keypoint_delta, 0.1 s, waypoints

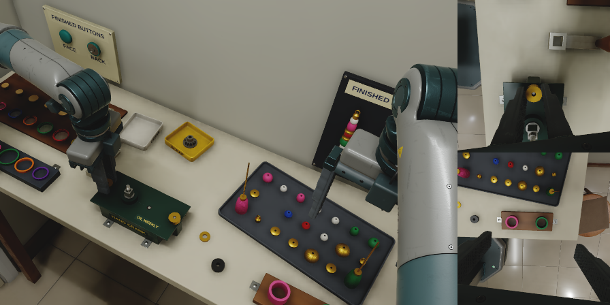R 230 529 312, 0 100 0, 83 0 -55, 128. L -214 760 552, 0 100 0, 30 0 95, 23. Camera 822, 5 76 65, 100 -7 0

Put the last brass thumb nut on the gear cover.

R500500500500500500500500500 L500500500492500512508500488
